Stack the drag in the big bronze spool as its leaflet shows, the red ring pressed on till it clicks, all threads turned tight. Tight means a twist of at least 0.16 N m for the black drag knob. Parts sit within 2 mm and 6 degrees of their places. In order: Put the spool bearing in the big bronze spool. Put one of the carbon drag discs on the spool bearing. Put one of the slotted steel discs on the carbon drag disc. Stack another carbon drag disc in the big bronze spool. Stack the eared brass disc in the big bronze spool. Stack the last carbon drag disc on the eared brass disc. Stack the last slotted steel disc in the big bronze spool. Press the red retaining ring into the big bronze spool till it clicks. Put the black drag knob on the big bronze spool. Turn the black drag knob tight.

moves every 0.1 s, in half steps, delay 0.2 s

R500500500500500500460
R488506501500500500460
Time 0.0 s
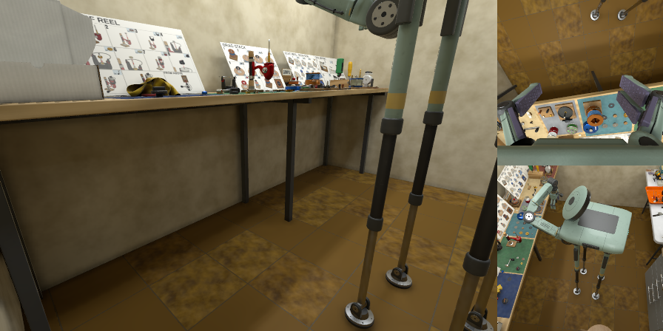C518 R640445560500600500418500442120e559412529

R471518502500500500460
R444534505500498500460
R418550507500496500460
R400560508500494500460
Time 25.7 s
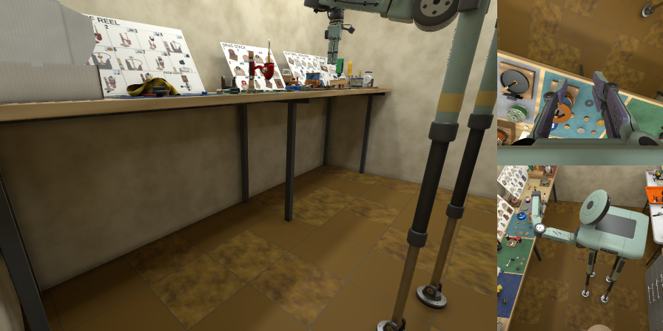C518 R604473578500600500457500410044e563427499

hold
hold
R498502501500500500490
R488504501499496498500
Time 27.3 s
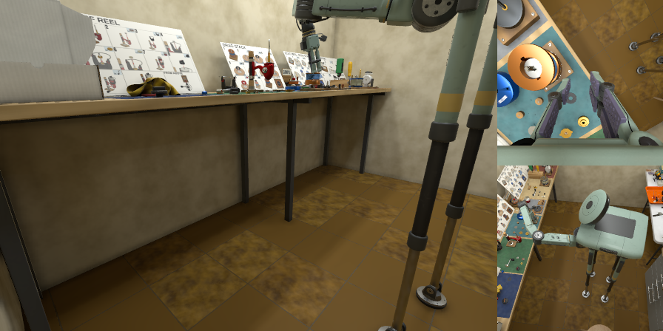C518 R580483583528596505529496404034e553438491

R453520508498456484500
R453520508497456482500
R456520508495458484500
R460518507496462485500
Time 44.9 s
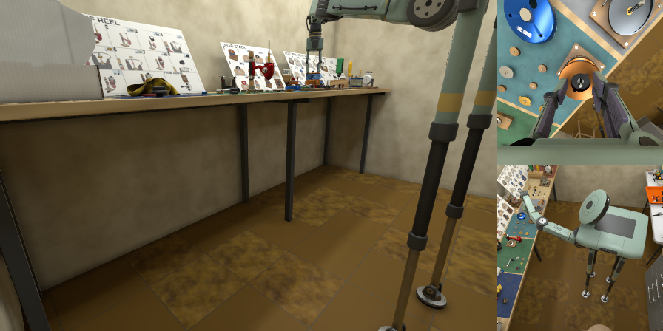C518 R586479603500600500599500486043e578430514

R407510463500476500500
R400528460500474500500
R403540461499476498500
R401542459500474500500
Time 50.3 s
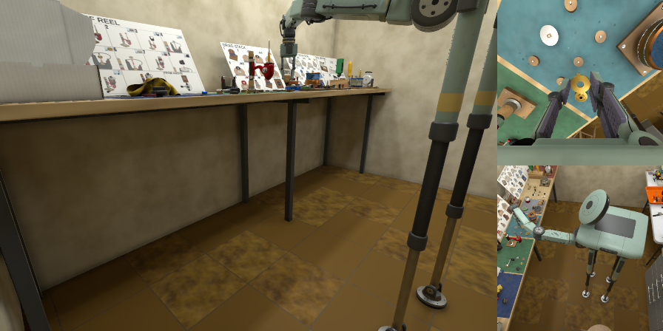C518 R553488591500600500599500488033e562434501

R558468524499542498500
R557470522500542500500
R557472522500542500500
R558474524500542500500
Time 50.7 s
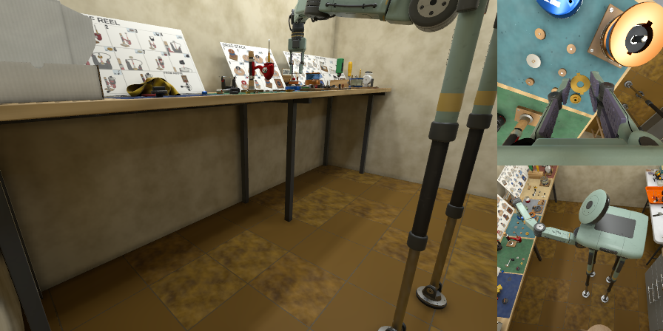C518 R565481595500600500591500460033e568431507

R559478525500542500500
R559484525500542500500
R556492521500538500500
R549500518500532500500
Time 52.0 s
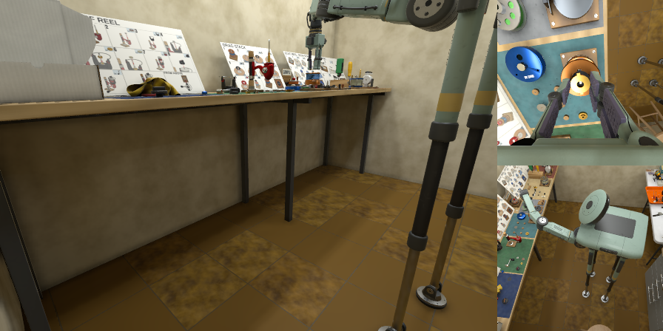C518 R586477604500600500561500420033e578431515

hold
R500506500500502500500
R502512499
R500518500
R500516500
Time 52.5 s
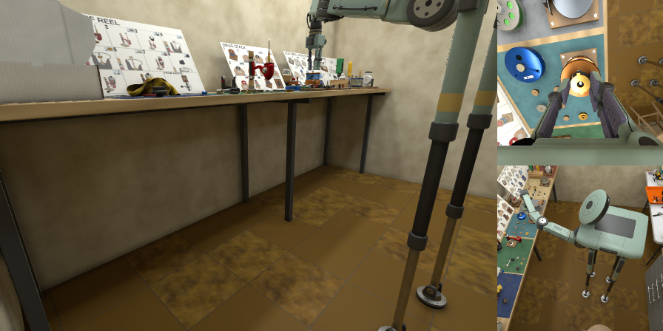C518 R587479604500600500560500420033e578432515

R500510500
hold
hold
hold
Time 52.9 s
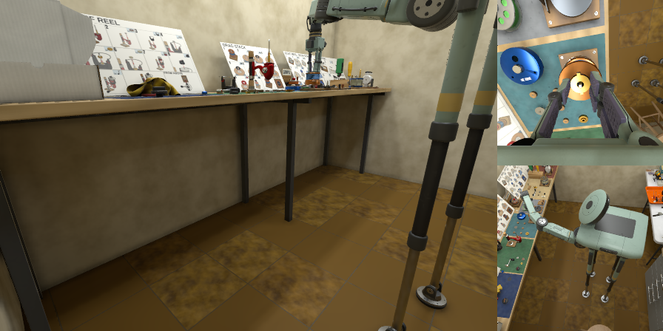C518 R587481604500600500560500420033e577433514

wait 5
R502500499498500501510
hold
hold
R498500501
hold
hold
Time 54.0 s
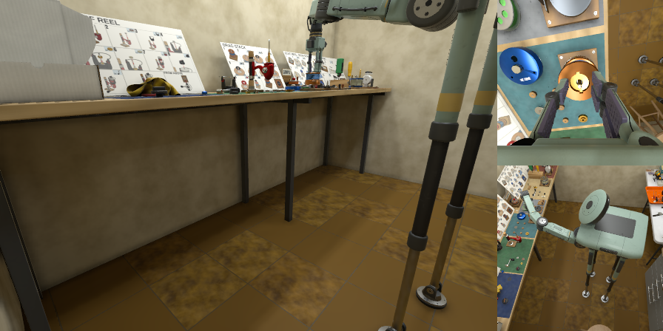C518 R587481603499600500560500420043e577432515

hold
hold
R498482494500500500491
R490466483
R470462450497498500500
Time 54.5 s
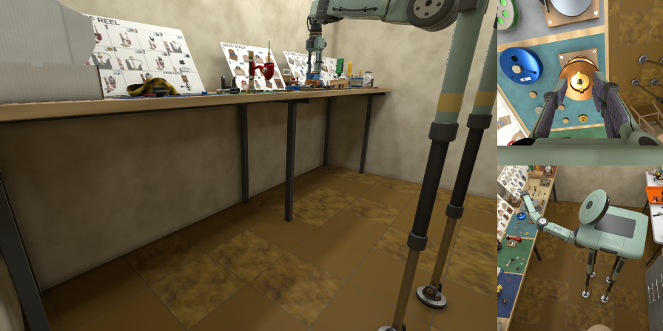C518 R587480603499600499560500420043e577432515

R452472416494498502500
R440484397492498503500
R436492393491498504500
R435498391490498503500
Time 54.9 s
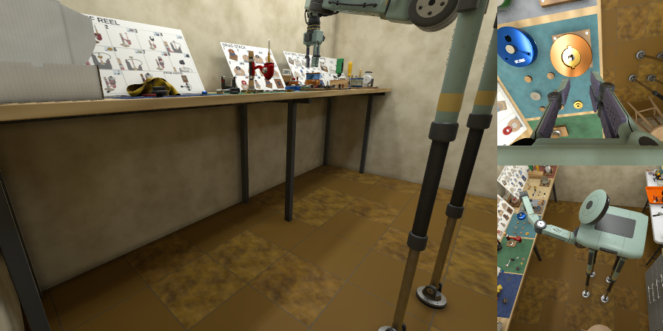C518 R578474589498600497561499421034e566427503

R435500394490498503500
R431500392488496504500
R430500397488496504500
R426500398488498504500
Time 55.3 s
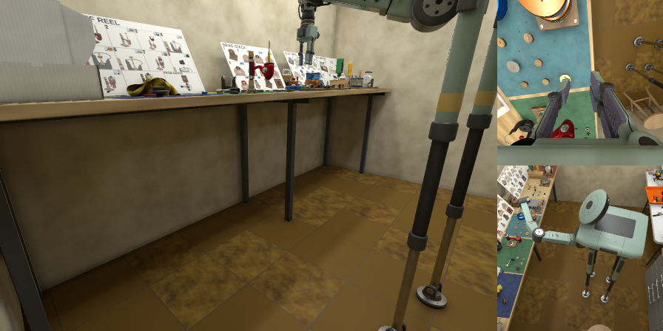C518 R565474567495599491562496422034e553425484

R424500402490498503500
R419500403490498503500
R413500405490498503500
R413500408489496506500
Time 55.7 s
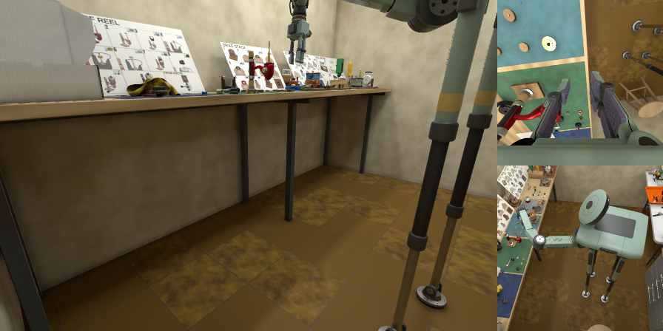C518 R549474547492599485564493423034e546423467

R415500411489496506500
R415500411491498504500
R414500412490498503500
R409504413489498506500
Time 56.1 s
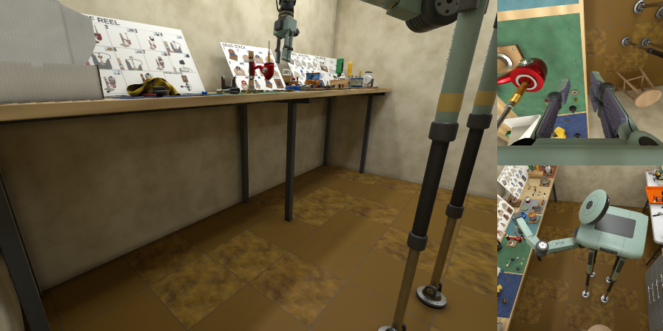C518 R532474528489597478566490425034e544422452

R408508422489498506500
R400512428491498504500
R394516432491496504500
R393522441491496504500
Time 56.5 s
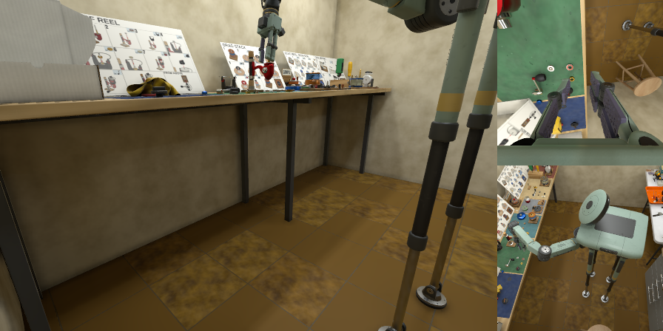C518 R509475510487595471567487427034e543423442

R393526451492498506500
R390528458490498507500
R387530460490498507500
R389532463492498506500
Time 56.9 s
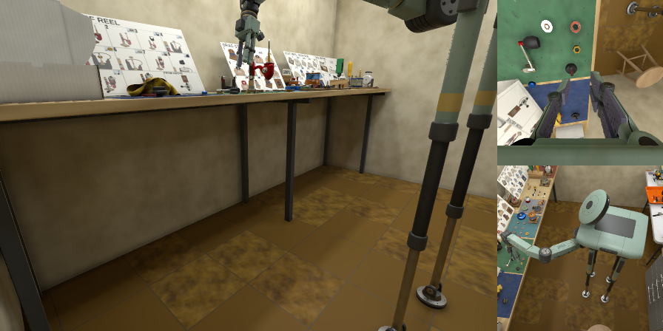C518 R490480500485593465569484430034e542426442

R389534463492500506500
R398534464492500506500
R415534471495500506500
R444530479
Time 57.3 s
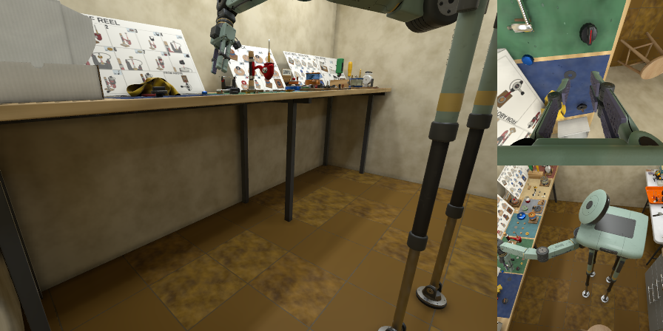C518 R467487492484590459571482432034e540433452

R470524487
R488514494
hold
hold
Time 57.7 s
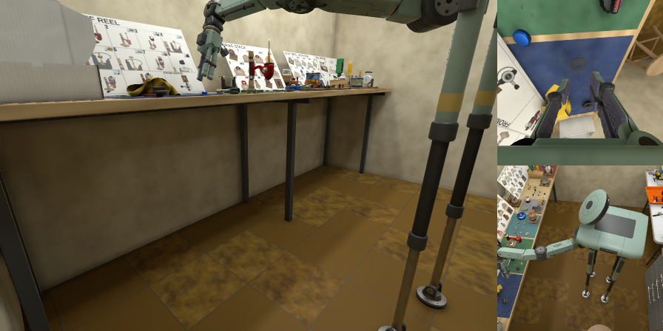C518 R460492488482589459571482432034e540437456

hold
hold
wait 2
R495516494500500500466
R492530486
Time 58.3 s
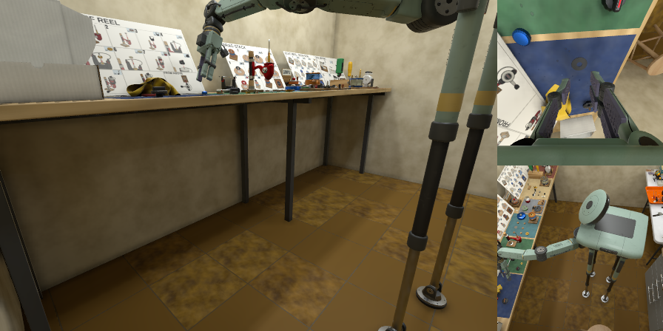C518 R459492488482589459571483432034e540437456

R487542480
R487542480
R492534486
R498524494
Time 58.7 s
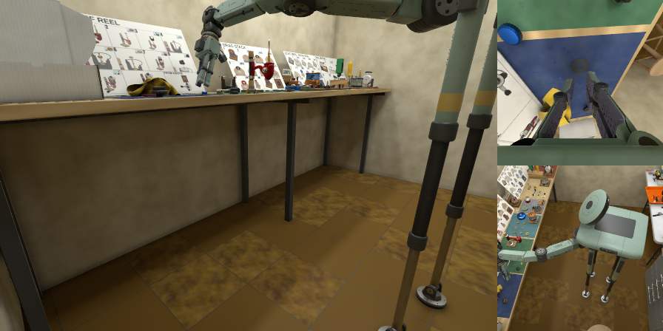C518 R457499485482589459571483432012e539441454

R500518500
R502516499
R505510494
R513502488
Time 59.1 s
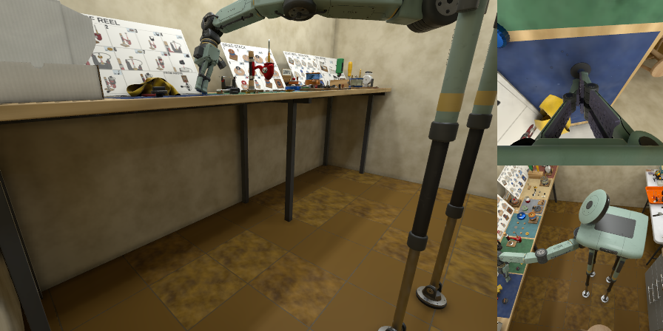C518 R457503484482589459571483432000e539443453

R523502478
R531502469
R535504463
R535504466
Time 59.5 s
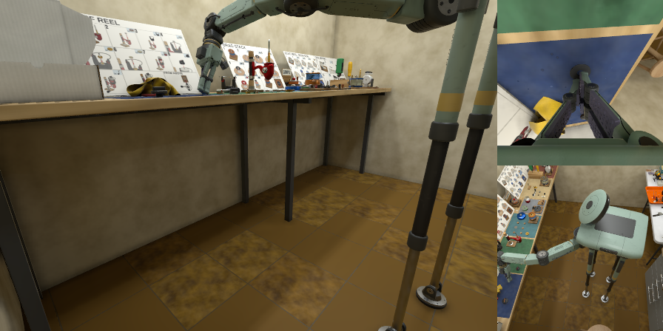C518 R461503480481589459571483432000e539440444

R535504466
R536502465
R535502463e508496444
R533504465e508494451
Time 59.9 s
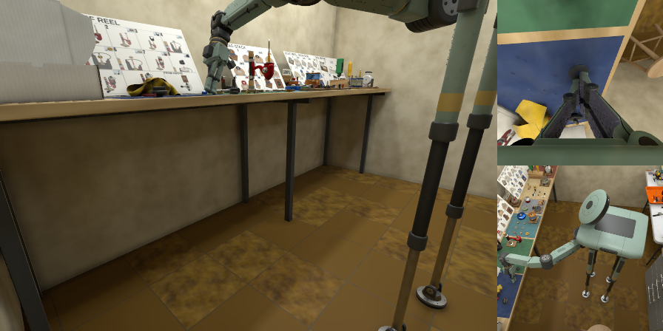C518 R469503473481589459571483431000e540437432

R531504469e509496456
R528502471
R523504478
R512504486
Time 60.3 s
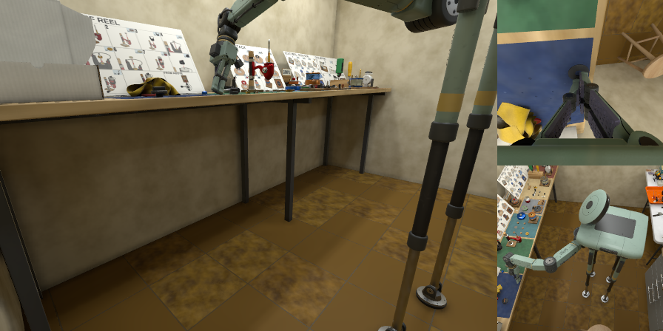C518 R475503467481589459571483431000e542436422

R505504494
hold
hold
R500502500
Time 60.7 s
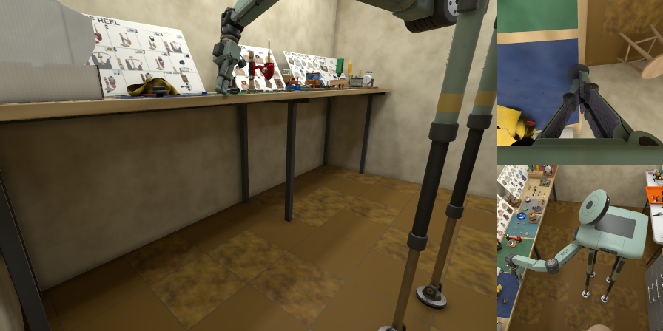C518 R477503465482589459571483432000e543435419

R500500500500500500540
R500492500503500500540
R502484499506500501540
R503482498518502504540
R506486498528502507538
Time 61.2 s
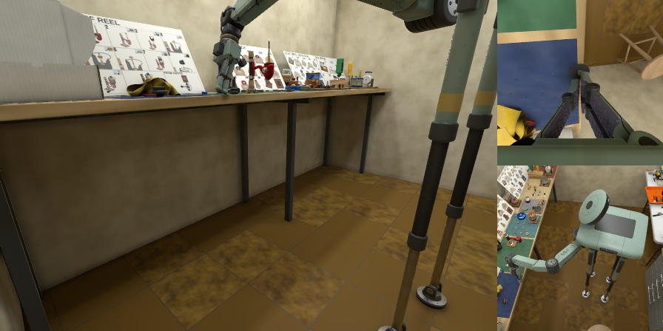C518 R477501465481590462571485431012e543434418

R509490496533502507500
R510494497535504506500
R512496496536504508500
R512498496536504508500
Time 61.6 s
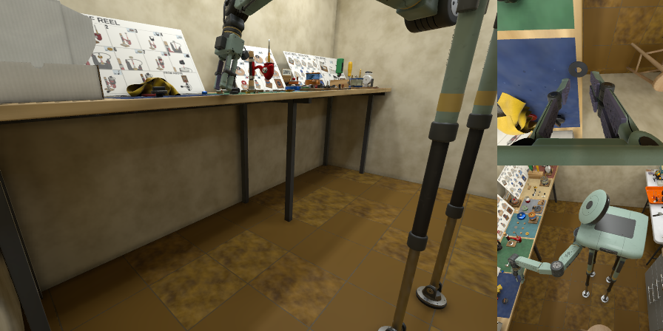C518 R479500464477595481570503429043e548435404

R511498494535504506500
R511498494535504506500
R512496496535502506500
R512496496535502506500
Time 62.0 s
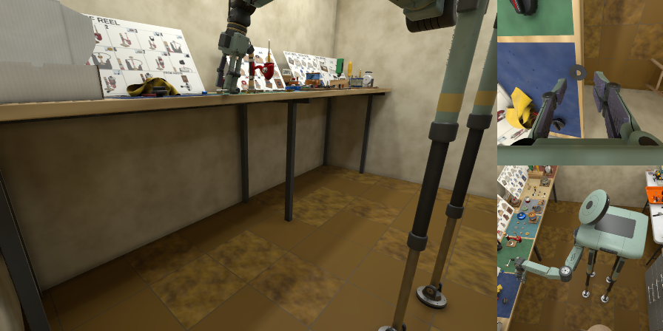C518 R481499463471596505567524430046e556440390

R510496497532504506500
R508496497528504507500
R506498498521502504500
R505500496514500502500
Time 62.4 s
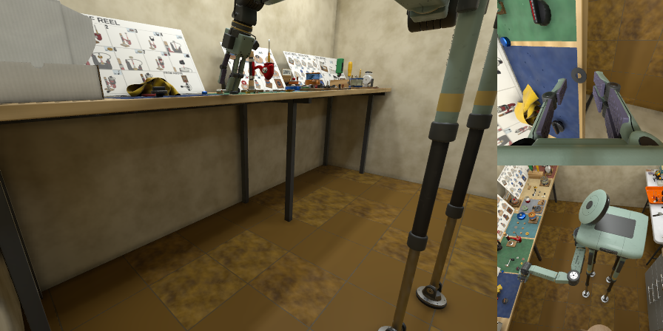C518 R484498462467590529564544437046e564449379

hold
hold
hold
hold
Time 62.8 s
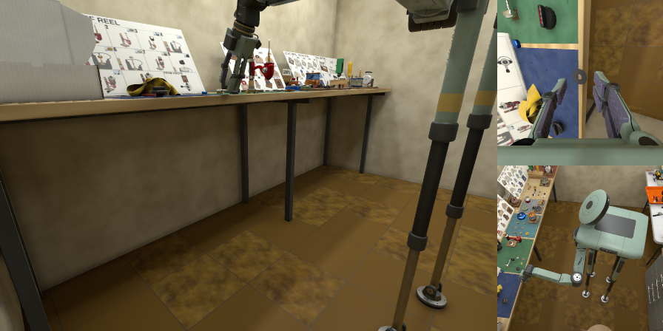C518 R484498462466588532564547439046e566452377

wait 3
R495514506
R487526512
R484534515
R486530511
R490524507
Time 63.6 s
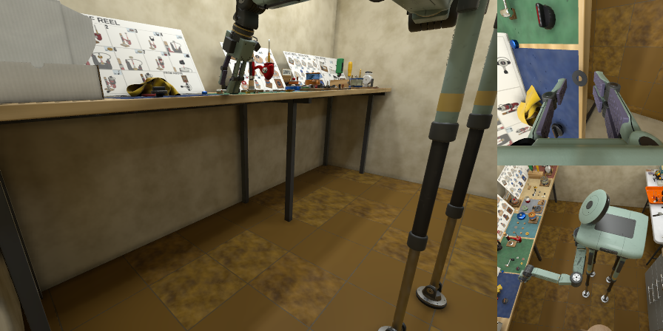C518 R483501464466588532564547439046e564454379

R493520508
hold
R498504501
hold
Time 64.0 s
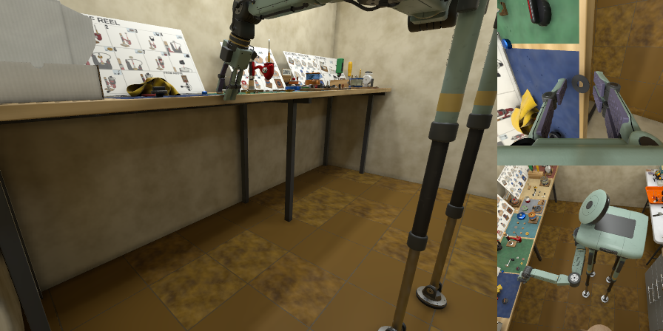C518 R481506466466588532564547439046e563455380

hold
R500500500500500500487
hold
hold
hold
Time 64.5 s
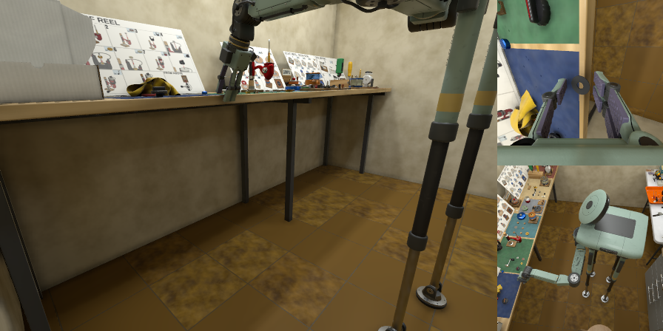C518 R481506466466588532564547439044e563456380

hold
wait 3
R498502501
hold
R498504501
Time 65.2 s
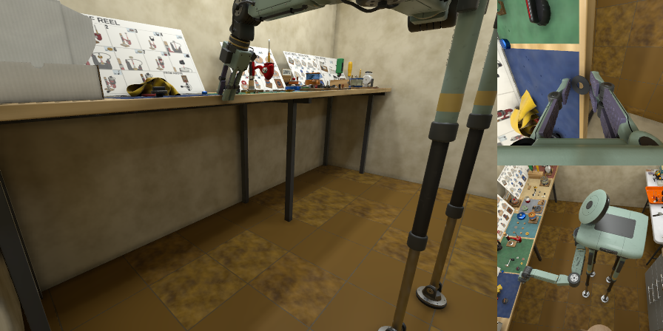C518 R480506466466588532564547439033e563456380

R498504501
hold
hold
hold
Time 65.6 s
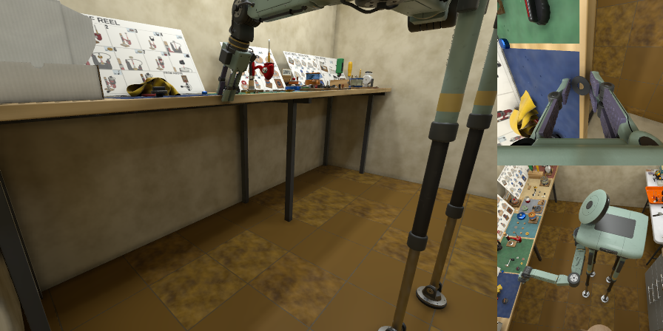C518 R480507466466588532564547439033e563456380

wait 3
R502502499
R505502496
R508502491
R510502490
R508502491
R508502494
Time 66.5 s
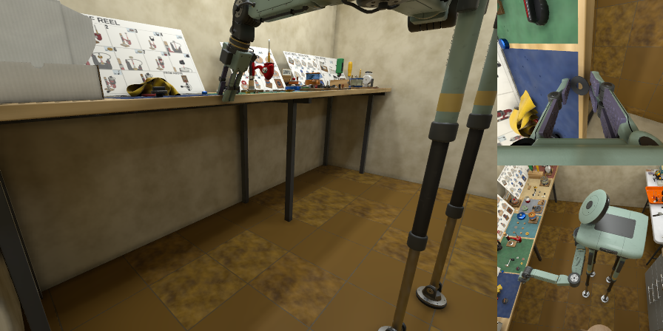C518 R481507465466588533564547439033e564456379

R510502493
R507502492
R504502495
hold
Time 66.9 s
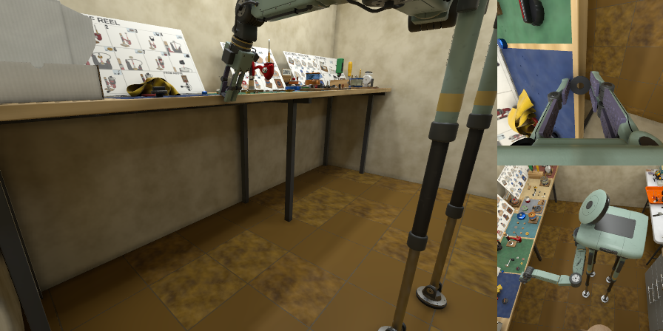C518 R483507464466588533564547439034e565456378

R502502499
hold
hold
hold
